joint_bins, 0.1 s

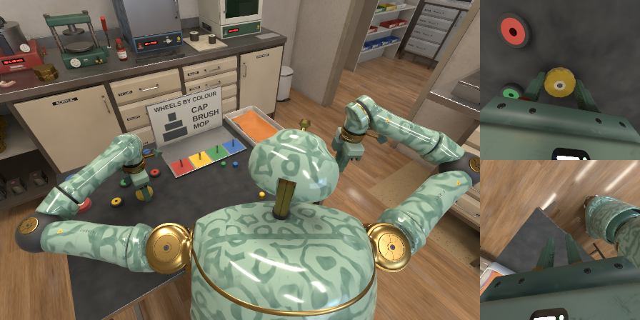R joints 140 59 -90 120 -110 131 -72, 442 -254 130, 0 0 -100, -100 0 0, 22. L joints 138 89 -106 122 141 -125 20, 424 418 15, -1 0 -100, -85 -53 1, 56. Torso joints 136. Base. Camera -129 101 691, 73 -3 -68, -2 -100 2

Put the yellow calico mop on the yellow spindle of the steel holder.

128 128 128 128 128 128 128 51 130 126 131 127 134 122 132 118 128 128 128 128
